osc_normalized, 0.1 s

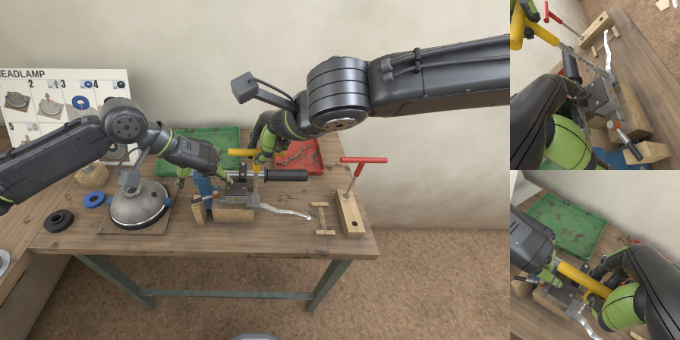R 427 -5 1032, -9 31 -95, 99 12 -6, 0, tips 15 46 119, 24 65 125, 3 51 119, -10 40 65, -22 39 59. L 452 117 929, 15 1 -99, -8 100 0, 72, tips 15 13 123, 15 -105 124, 7 -43 75, -10 -40 66, -22 -39 59. Base. Head 0 47. Camera 102 0 1353, 68 0 -73, 0 -100 0

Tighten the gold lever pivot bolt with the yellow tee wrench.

[0.001, 0.010, 0.000, 0.001, 0.002, -0.127, 1.00, 0.000, 0.000, 0.000, 0.004, 0.011, 0.006, 0.000, 0.000, 0.000, 0.000, 0.000, 0.000, 0.000, 0.000, 0.000, 0.000, 0.000, 0.000, 0.000, 0.000, 0.000, -0.49, 0.000, 0.000, 0.000, 0.000, 0.000, 0.000, 0.000, 0.000, 0.000, 0.000, 0.000, 0.000, 0.000, 0.000, 0.000, 0.000, 0.000, 0.000, 0.000, 0.000]
